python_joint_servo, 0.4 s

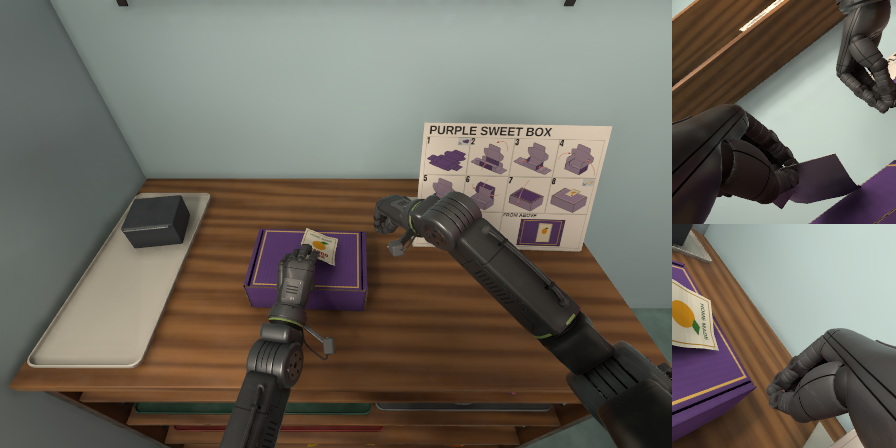R joints 36 32 -40 104 32 -60 19, 582 -101 984, 23 12 -96, 86 43 26, 0, tips 12 37 104, 18 44 106, 3 43 105, -10 42 102, -23 44 92. L joints -11 -7 -16 106 7 7 -17, 517 38 975, 90 -19 -40, -39 8 -92, 0, tips 12 -36 103, 17 -44 105, 3 -46 105, -8 -34 55, -18 -33 50. Torso joints 797. Base. Camera 133 -2 1468, 69 -1 -72, -1 -100 0
right.servo_j([0.621, 0.553, -0.695, 1.823, 0.558, -1.047, 0.339])
right.gripper.move(0.000)
right.move_thumb(0.012, 0.037, 0.104)
right.move_index(0.018, 0.044, 0.106)
right.move_middle(0.003, 0.043, 0.105)
right.move_ring(-0.010, 0.042, 0.102)
right.move_little(-0.023, 0.044, 0.092)
left.servo_j([-0.194, -0.119, -0.284, 1.845, 0.118, 0.123, -0.290])
left.gripper.move(0.000)
left.move_thumb(0.012, -0.036, 0.103)
left.move_index(0.017, -0.044, 0.105)
left.move_middle(0.003, -0.046, 0.105)
left.move_ring(-0.008, -0.034, 0.055)
left.move_little(-0.018, -0.033, 0.050)
torso.move(0.797)
base.move(0.000, 0.000, 0.000)

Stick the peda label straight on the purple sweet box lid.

right.move_thumb(0.013, 0.041, 0.102)
right.move_index(0.018, 0.041, 0.105)
right.move_middle(0.003, 0.042, 0.105)
right.move_little(-0.023, 0.045, 0.092)
left.servo_j([-0.221, -0.075, -0.306, 1.813, 0.311, 0.163, -0.459])
left.move_thumb(0.013, -0.043, 0.101)
left.move_index(0.017, -0.040, 0.103)
left.move_middle(0.003, -0.044, 0.104)
